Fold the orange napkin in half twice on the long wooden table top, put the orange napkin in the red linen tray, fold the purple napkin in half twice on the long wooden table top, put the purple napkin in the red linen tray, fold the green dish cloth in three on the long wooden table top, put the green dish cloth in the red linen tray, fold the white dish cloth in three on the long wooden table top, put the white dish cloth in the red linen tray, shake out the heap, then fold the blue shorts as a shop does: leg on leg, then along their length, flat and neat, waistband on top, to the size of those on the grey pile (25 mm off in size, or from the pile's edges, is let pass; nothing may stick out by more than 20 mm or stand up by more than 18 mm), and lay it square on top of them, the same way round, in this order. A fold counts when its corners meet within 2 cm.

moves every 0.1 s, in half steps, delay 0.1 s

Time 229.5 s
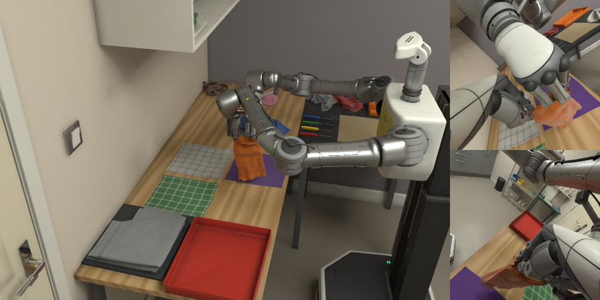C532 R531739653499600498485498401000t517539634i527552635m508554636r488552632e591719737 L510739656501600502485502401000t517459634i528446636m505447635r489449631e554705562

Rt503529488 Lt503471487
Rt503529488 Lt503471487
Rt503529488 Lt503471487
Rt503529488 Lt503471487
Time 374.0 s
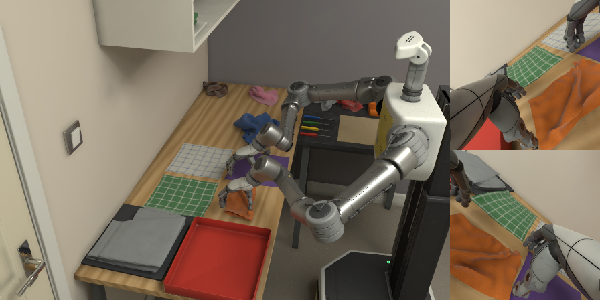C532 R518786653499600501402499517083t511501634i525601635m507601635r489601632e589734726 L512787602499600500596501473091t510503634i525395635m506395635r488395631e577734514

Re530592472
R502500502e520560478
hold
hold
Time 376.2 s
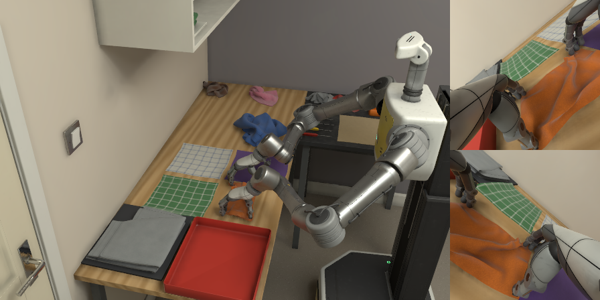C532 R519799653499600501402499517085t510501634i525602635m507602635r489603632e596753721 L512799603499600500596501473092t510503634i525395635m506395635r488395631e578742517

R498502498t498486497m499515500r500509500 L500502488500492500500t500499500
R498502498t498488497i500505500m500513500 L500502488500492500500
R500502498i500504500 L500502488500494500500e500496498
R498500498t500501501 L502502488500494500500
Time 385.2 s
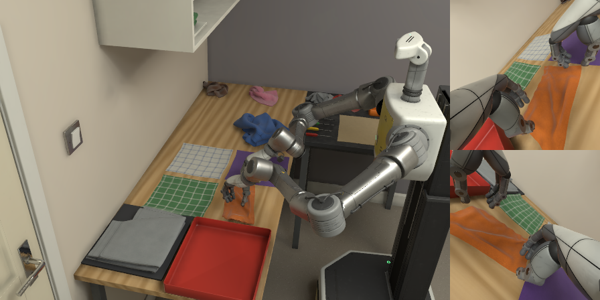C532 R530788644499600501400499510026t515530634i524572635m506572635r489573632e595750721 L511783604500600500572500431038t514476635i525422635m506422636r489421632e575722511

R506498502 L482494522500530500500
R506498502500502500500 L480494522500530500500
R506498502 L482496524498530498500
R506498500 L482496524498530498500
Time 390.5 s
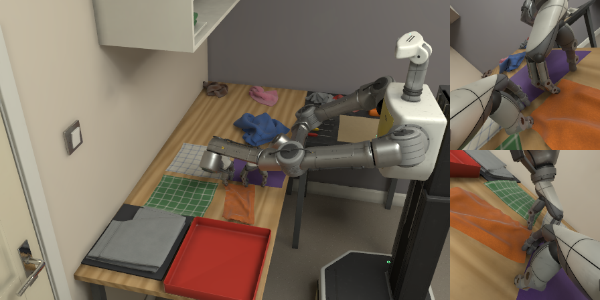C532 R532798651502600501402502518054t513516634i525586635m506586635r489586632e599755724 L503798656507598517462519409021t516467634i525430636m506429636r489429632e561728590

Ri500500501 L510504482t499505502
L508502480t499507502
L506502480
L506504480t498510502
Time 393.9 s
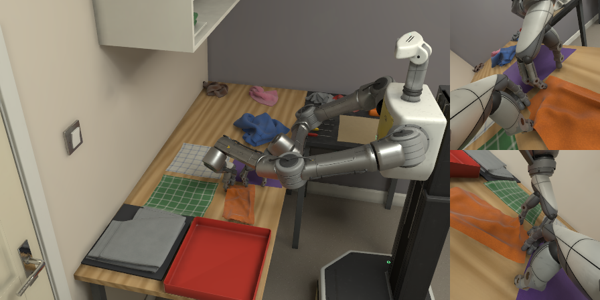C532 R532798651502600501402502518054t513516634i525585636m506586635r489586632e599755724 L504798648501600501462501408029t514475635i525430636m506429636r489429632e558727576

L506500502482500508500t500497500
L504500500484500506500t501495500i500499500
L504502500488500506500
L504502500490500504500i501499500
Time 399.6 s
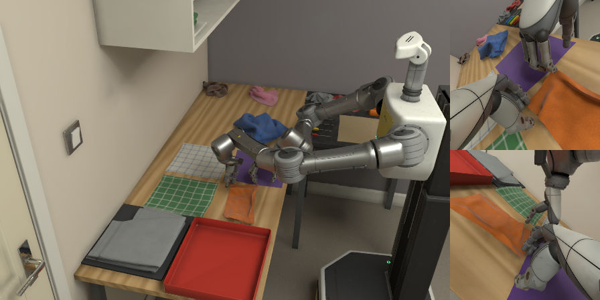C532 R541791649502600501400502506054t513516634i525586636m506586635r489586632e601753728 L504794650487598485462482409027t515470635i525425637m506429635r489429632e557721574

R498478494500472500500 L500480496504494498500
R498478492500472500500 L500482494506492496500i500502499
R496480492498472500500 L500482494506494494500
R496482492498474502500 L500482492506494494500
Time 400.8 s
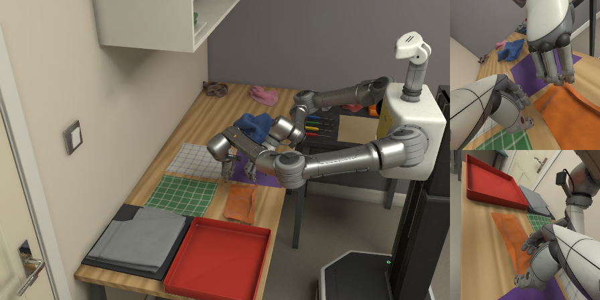C532 R537782642501600501415501447054t513516634i525586636m506586635r489586632e596739735 L502784644498600497473497404025t515470635i525429635m506429635r489429632e556719562

R490496484498478500500 L500488480504494496500
R492496488500482502500 L498490484504496496500
R496498492500488502500 L500492488504498498500
R500498496
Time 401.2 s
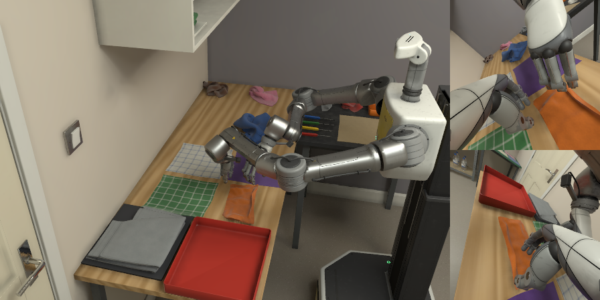C532 R534782639500600501423501436054t513516634i525586636m506586635r489586632e594735734 L502782640500600500476500403025t515470635i525429635m506429635r489429632e556719558

R502498498498498500500
hold
hold
R498498496500496500500t500502500i500498500m500498500r500498500 L504498492t500501499i500499500m500499500r500498500
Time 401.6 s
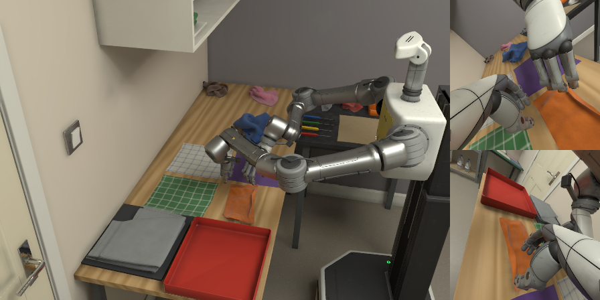C532 R534782639500600500423501436054t513516634i525586636m506586635r489586632e594735734 L502782640500600500476500403025t515470635i525429635m506429635r489429632e556719558

R496498490500492500500t501505500i500495500m500495500r500495500 L506498486500498500500t499504499i500495500m500495500r500495500
R492498484500486500500i500494500r500495500 L508500480500496500500t499507500i500493500m500493500r500492500e502496482
R490500482500480500500t501505500i500495500m500495500r500495500 L510502476500496500500m500494500
R488500480500476500500t500501500i500498500m500500501r500496500 L512502472500496500500
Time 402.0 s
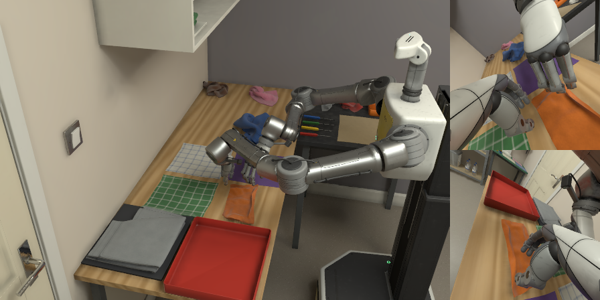C532 R532782636501600501430501428043t514521634i525580636m506580635r489581632e592733732 L503782636500600500478500402037t514476634i525423635m506423635r489422632e557718553

R488500478498474502500t500509499i500494499m500497500 L514504470500494500500t500501500
R488502478498474502500t500501500i500499500m500498500 L512508470500494500500
R490504478498474500500t500503499i500498499 L510508474502494498500
R490504480500474500500t500498500i500502500 L510510478502494498500
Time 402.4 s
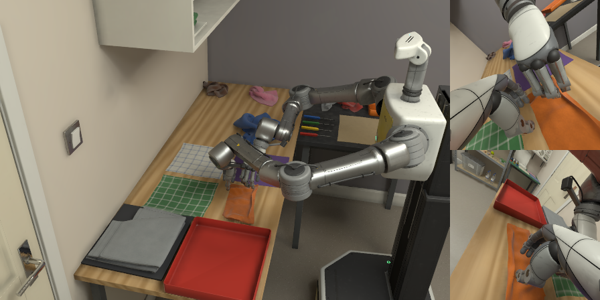C532 R530783631500600500445500416037t514524634i525577635m506578635r489578632e589730728 L505784630500600501483501402038t514476634i525422635m506422635r489421632e558719545

R492506482500474500500 L510512478500494500500
R492506482498474500500 L508512480
R494508482498474500500 L506512484500496500500
R494510482498474502500 L504514488500494500500
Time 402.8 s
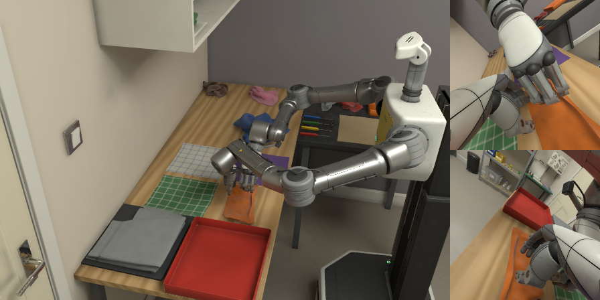C532 R527785627500600499463500407038t514524634i525578635m506578635r489578632e585727724 L506787626500600501486501401038t514476634i525422635m506422635r489421632e560721541

R496512484500474502500 L504514490500494500500
R498514484500472500500 L502516492
R498514486500474500500 L502518494
R498518486498480500500 L502518496
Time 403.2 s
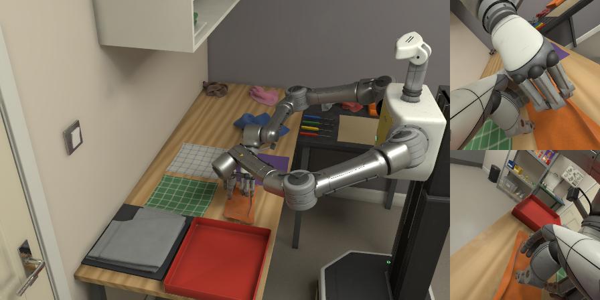C532 R526788624500600499482499402038t514524634i525578635m506578635r489578632e583727718 L506791624501600501489501401038t514476634i525422635m506422635r489421632e561723539

R500522490498486500500e492508472 L504518496
R502528492500492500500 L504516498
R500528496 L502510500
R502520498
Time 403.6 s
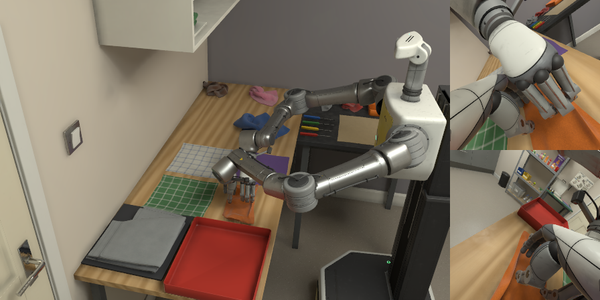C532 R526794622500600499489499401038t514524634i525578635m506578635r489578632e582730714 L506795624501600501489501401038t514476634i525422635m506422635r489421632e561725540

L502500500
hold
hold
hold
hold
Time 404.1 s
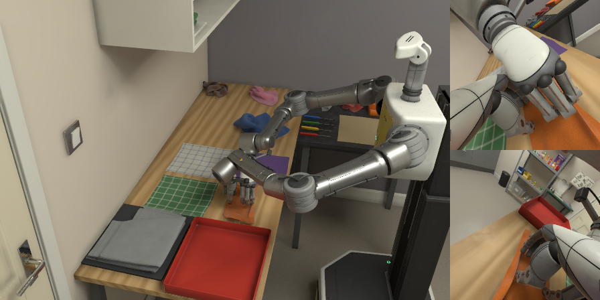C532 R526795622500600499489499401038t514524634i525578635m506578635r489578632e582730713 L506795624501600501489501401038t514476634i525422635m506422635r489421632e561725540

hold
R504496502
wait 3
R502504500 L502504502
R502510500 L502508502
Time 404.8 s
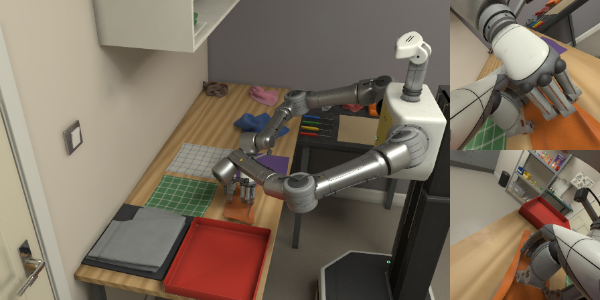C532 R526795622500600499489499401038t514524634i525578635m506578635r489578632e582730714 L506795624500600501489501401038t514476634i525422635m506422635r489421632e561725540

R502514500 L502512502
R502514500 L504512504
R502512500 L504512504
R502510500 L504512502
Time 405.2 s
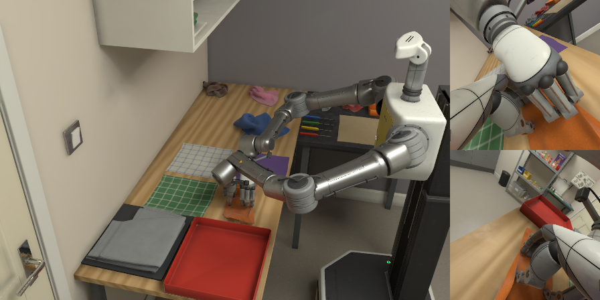C532 R526798622500600499489499401038t514524634i525578635m506578635r489578632e582732713 L506798624501600501489501401038t514476634i525422635m506422635r489421632e562727541

R502506500
Rm500501500
Rt500500501
hold
Ri500499500m500499500r500498500 Lt500497500i500501500m500501500r500503500
Rt501504500i500496500m500495500r500494500 Lt501494500i500504500m500505500r500506500
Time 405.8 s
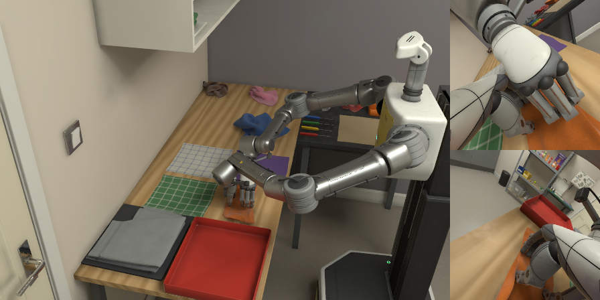C532 R526798622500600499489499401038t514524634i525578635m506578635r489578632e582732712 L506798624500600501489501401038t514477634i525422635m506422635r489421632e562728541

Rt501505500
Ri500496500m500495500r500494500 Lt501494500i500505500m500505500r500506500
Rt501505500i500496500m500495500r500494500 Lt501495500i500505500m500505500r500506500
Rt501505500i500496500m500495500r500494500 Lt501495500m500505500r500506500
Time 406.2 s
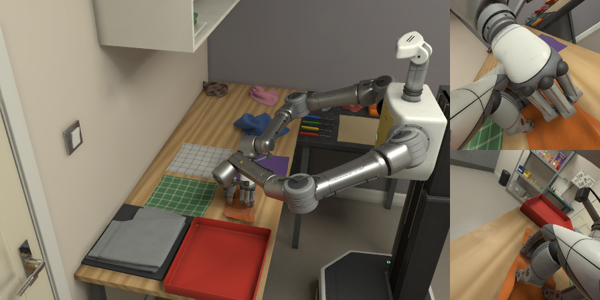C532 R526798622500600499489499401031t514526634i525573635m506572635r489571632e582732712 L506798624500600500489500401029t515473635i525427635m506428635r489428632e562727541

Rt501506500i500496500m500495500r500494500 Lt501494500i500505500m500505500r500506500
Rt501506500i500495500m500495500r500494500 Lt501494500i500505500m500505500r500506500
Rt501506500i500495500m500495500r500494500 Lt501494500i500505500m500505500r500506499
Rt501507500i500495500m500495500r500494500 Lt501494500i500505500m500505500r500506499
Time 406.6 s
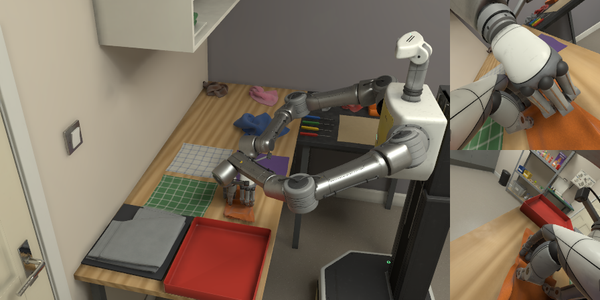C532 R526798622500600499489499401022t515530635i525568635m506566635r489563632e582732712 L506798624500600500489500401018t515468635i525433635m506434635r489436632e562727541

Rt501507500i500495500m500495500r500494500 Lt501493500i500505500m500505500r500506500
Rt501508499i500495500m500495500r500494500 Lt501493499i500505500m500505500
Rt501503499i500494500m500495500r500494499 Lt501493499i500505500m500505500r500505500
Ri500494500m500495500r500494499 Lt501493500i500506500m500505500r500506500
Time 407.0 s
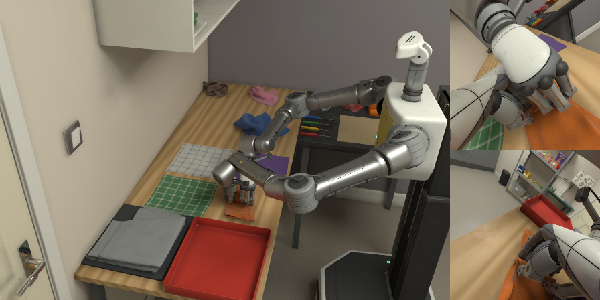C532 R525798622500600499489499401010t516535635i525563636m506560636r489556632e582732712 L506798624500600500489500401007t516462635i525439636m506440636r489443632e562727541

Ri500494500m500495500 Lt501494500i500506500m500505500
Ri500493500m500495500 L502506500t500498499i500507499m500506499
Ri500493499m500495500 Li499507498m500507499
Rt500503499i499497499m500499499 Lt502488497m500503498
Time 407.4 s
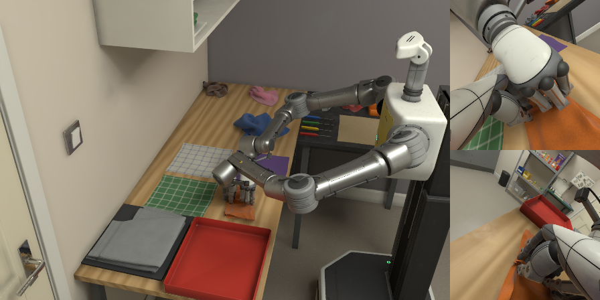C532 R526798621500600499489499401005t516534634i525556636m507554636r489551631e582732712 L506798624500600501489501401001t516461635i526444636m507444636r489448632e562728541

Rt501514496i498493497m500497498 L502506498500498500500t503476493i497509496m499505497
Rt503525492i497489495m499494497 Lt504466487i496514493m499507495
Rt503530488i497487493m499492496 Lt504466485i496517492m499509495
Rt503530488m499492496 Lt504468486
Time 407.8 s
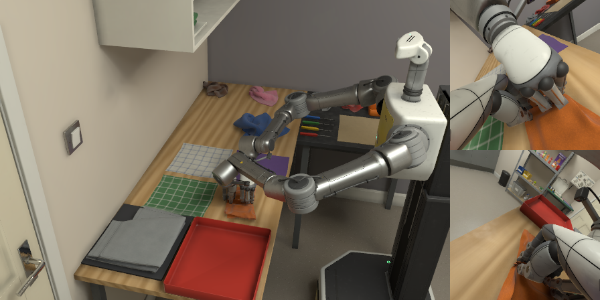C532 R526798622500600499489499401000t516536634i524551634m506552635r489551631e582732712 L506798624500600501489501401000t517458635i525444636m506443636r489448632e562728541

Rt503530488m500492496 Lt504469486
Rt503530488 Lt504468486
Rt503530488 Lt504468486
Rt504531488i499486493 Lt504468486
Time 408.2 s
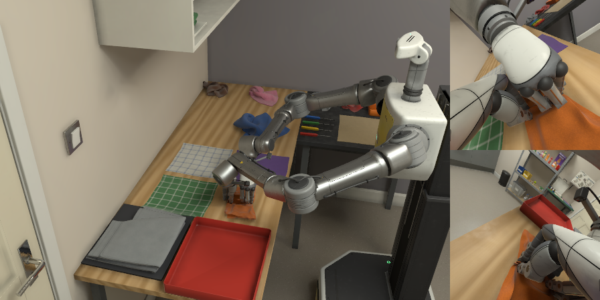C532 R525798622500600499489499401000t516536634i522551634m507551635r489551631e582732712 L506798624500600501489501401000t517458635i518443636m506445635r489448632e562728541

Rt504531488 Lt504468486
Rt504530488m499492496 Lt504469486
Rt503530488 Lt504469486
Rt503529488 Lt504469486
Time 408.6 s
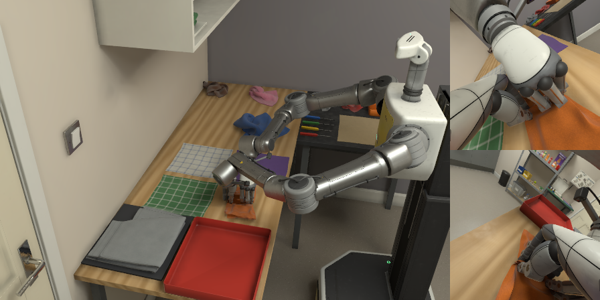C532 R525798622500600499489499401000t516538634i522553635m508552635r489551631e582732712 L506798624500600501489501401000t517458635i518442636m506445635r489448632e562728541

Rt503529488 Lt504469486
Rt503529488 Lt504469486
Rt503529488 Lt504469486
Rt503529488 Lt504469486
Rt503529488 Lt504469486
Rt503529488 Lt504469486
Rt503529488 Lt504469486
Rt503529488 Lt504469486
Rt503529488 Lt504469486
Rt503529488 Lt504469486
Rt503529488 Lt504469486
Rt503529488 Lt504469486
Rt503529488 Lt504469486
Rt503529488 Lt504469486
R504496502t503529488 L502496500t504469486e494494508
R504482502t503529488 L502482500500502500500t504469486
R504464502500502500500t503529488 L500464502t504469486
R506448502t503529488 L502448502500502500500t504469486
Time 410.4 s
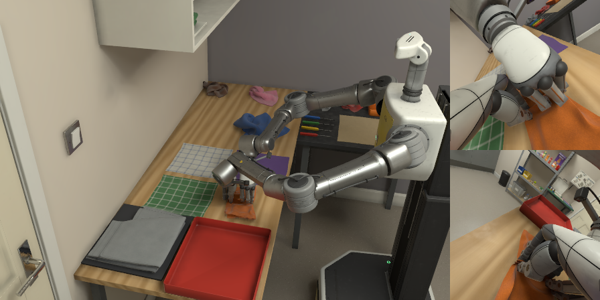C532 R525796622500600499489499401000t517538634i522554635m508552635r489551631e582731714 L506796624500600501489501401000t517458635i518442636m506445635r489448632e561725540

R506440504502502500500t503529488 L504438502502502500500t504469486
R506436508504502500500t503529488e490456508 L504434506506502500500t504469486
R504434516510502498500t503529488i498483492 L504434516510502498500t504469486
R506436526512502498500t503529488 L504434526512502498500t504469486e492480510
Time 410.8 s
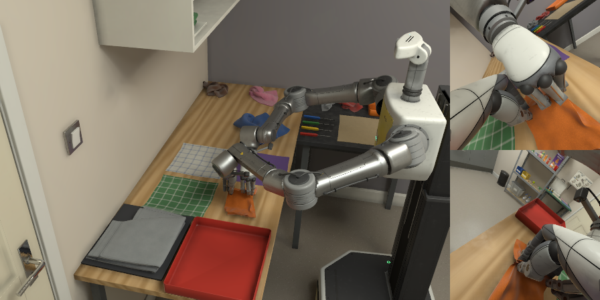C532 R526784623500600501487501401000t517539634i522554635m508552635r489551631e581721717 L506784625500600504487504401000t517458635i518442636m506445635r489448632e561720538

R508440536514500498500t503529488 L506440538512500498500t504469486e492480514
R508444544514500498500t503529488i495485493 L508444544514500498500t504469486
R510452546516500496500t503529488m497490495 L508452548518502498500t504469486
R510460546520502496500t503529488i495484493 L508460548520502498500t504469486
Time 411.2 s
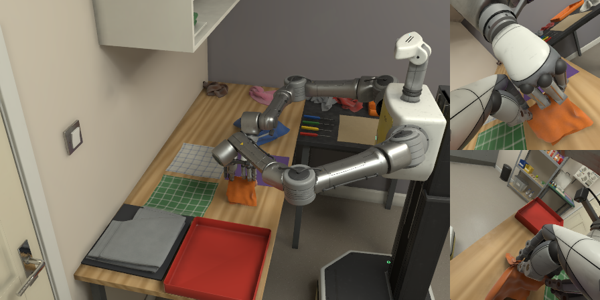C532 R527772632501599511486511402000t517539634i524554635m508552636r489552631e581711721 L507771634502599514487514402000t517458635i518442636m506445635r489448632e560717540

R510468548522502496500t503528488 L508470550520500498500t504469486
R510472552522502496500t503528488i498481492 L510472556522500496500t504469486
R510476556520502496500t503528488 L510478558522502496500t504469486
R510482554518500498500t503528488 L510484554520502498500t504469486
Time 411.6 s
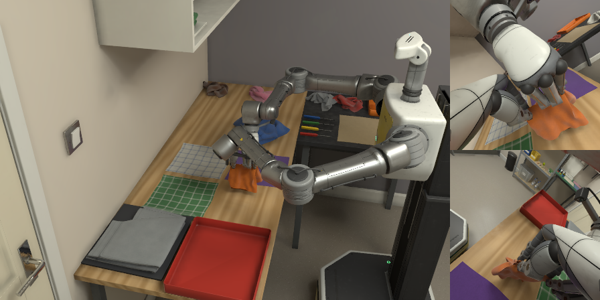C532 R529765643504596526486526405000t517540634i525553635m504550635r489551631e581704724 L509765645505596528487529405000t517458635i518442636m506445635r489448632e559721544

R510488544516500498500t503529488 L508490544514500500500t504469486e496516530
R508492532512500498500t503529488 L508492534510500500500t504469486e498510524
R506496518t503529488 L506496518506500500500t504469486e498508518
R504498506t503529488 Lt504469486e498508512
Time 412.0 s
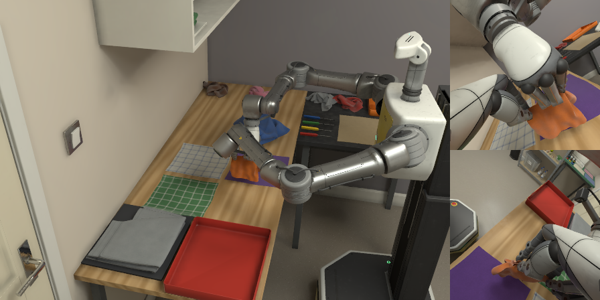C532 R530763652505593535486535408000t517540634i527552635m504550635r489551631e583700726 L510763654506593537486538408000t517458635i518442636m506445635r489448632e559723548

R502498500502502500500t503529488 L502498500502500500500t504469486
R502498498t503529488 Lt504469486
Rt503529488 Lt504469486
Rt503529488 L502498500t504469486
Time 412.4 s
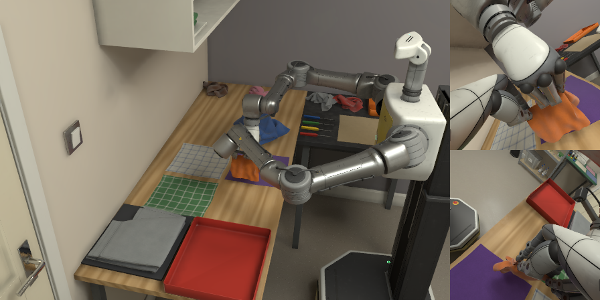C532 R530763652506593536485536408000t517540634i527552635m504550635r489551631e582700726 L510763655506592538486539409000t517458635i518442636m506445635r489448632e559723548

Rt503529487 Lt504469486
Rt503529487 Lt504469486
Rt503529487 Lt504469486
Rt503529487 Lt504469486
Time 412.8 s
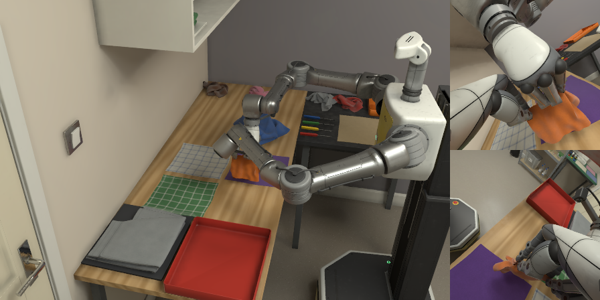C532 R530763652506593536485536408000t517540634i527552635m504551635r489551631e582700726 L510763655506592538486539409000t517458635i518442636m506445635r489448632e559723548

Rt503529487 Lt504469486
Rt503529487 Lt504469486
Rt503529487 Lt504469486
Rt503529487 Lt504469486
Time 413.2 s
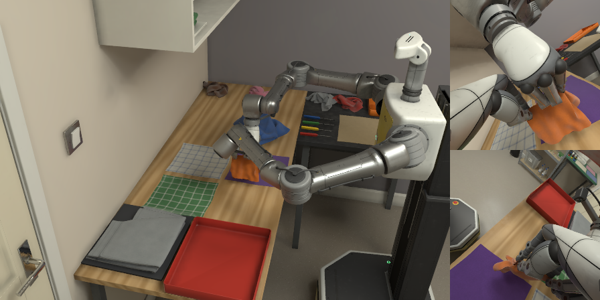C532 R530763652506593536485536408000t517540634i527552635m504551635r489551631e582700726 L510763655506592538486539409000t517458635i518442636m506445635r489448632e559723548

Rt503529487 Lt504469486
Rt503529487 Lt504469486
Rt503529487 Lt504469486
Rt503529487 Lt504469486
R502500498t503529487 L502500498t504469486
R502506494502500500500t503529487 L502506494t504469486
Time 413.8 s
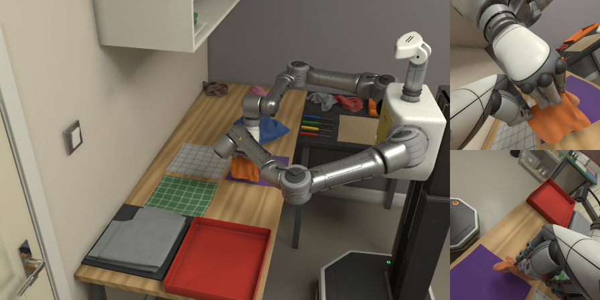C532 R530763652506593536485536408000t517540634i527552635m504551635r489551631e582700726 L510763655506592538486539409000t517458635i518442636m506445635r489448632e559723548

R502516490t503529487 L500514488502500500500t504469486
R500522482504500500500t503529487 L498522482506500500500t504469486
R498526474506500500500t503529487 L498526476506500500500t504469486
R498524466t503529487e482512458 L498528466t504469486
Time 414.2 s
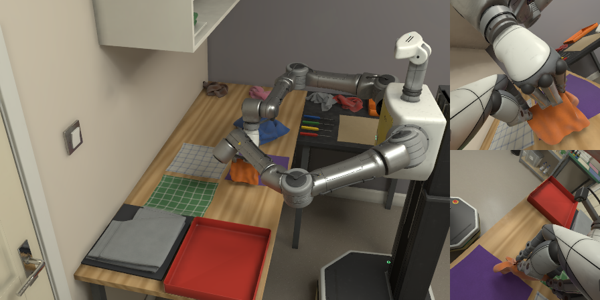C532 R530768649506592539486539409000t517540634i527552635m504551635r489551631e580703722 L510768651506591541486541410000t517458635i518442636m506445635r489448632e560728546

R498522460502500500500t503529487e484512458 L498524460502500498500t504469486
R498520456502500500500t503529487e482512452 L496518456502500500500t504469486
R496520454t503529487 L496520454502500500500t504469486
R496518454t503529487 L496518454t504469486e508510484
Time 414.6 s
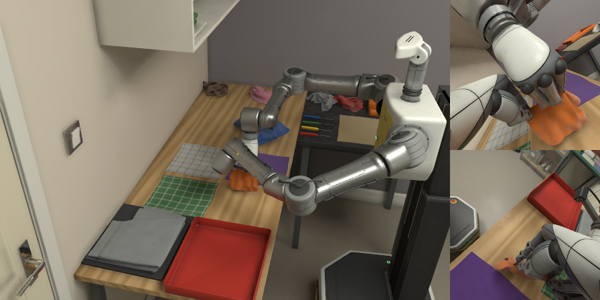C532 R528773640507591540486541410000t517540634i527552635m504551635r489551631e577705713 L508773642507590542486543411000t517458635i518442636m506445635r489448632e563732540

R496518456502500502500t503529487 L496518456t504469486e508506488
R498522458t503529487 L496520458500500500500t504469486e508510490
R498524460t503529487 L496524462t504469486e508514494
R496526462t503529487 L496528462t504469486e506514496
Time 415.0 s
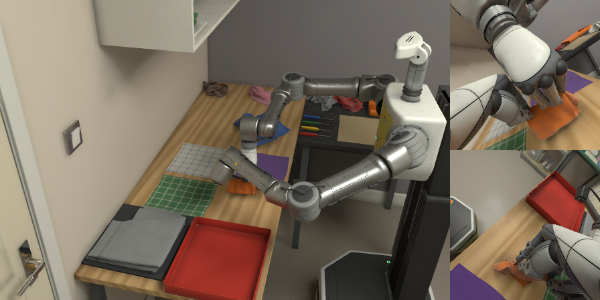C532 R527778630507591541486542410000t517540634i527552635m504551635r489551631e575707704 L507778633507590543487543411000t517458635i518442636m506445635r489448632e565733536

R496528462t503529487 L496528462t504469486
R498528460t503529487 L496528462t504469486
R498528462t503529487 L496528462t504469486
R498528464t503529487 L498528464t504469486
